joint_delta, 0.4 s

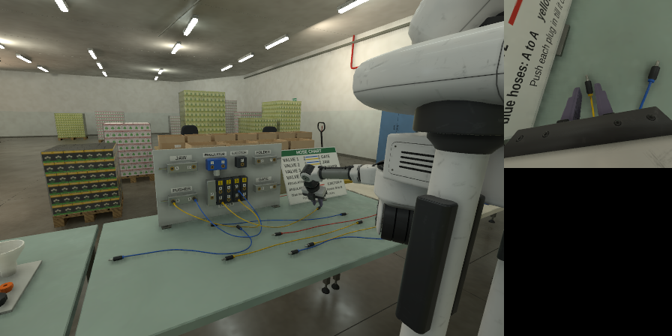R joints 58 92 -100 75 59 -78 88, 862 -334 37, 23 -51 -83, -91 -42 0, 25. Torso joints 613. Base. Camera -26 490 475, 87 -44 -21, -44 -90 1

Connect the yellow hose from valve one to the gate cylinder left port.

R491489478475498525500500
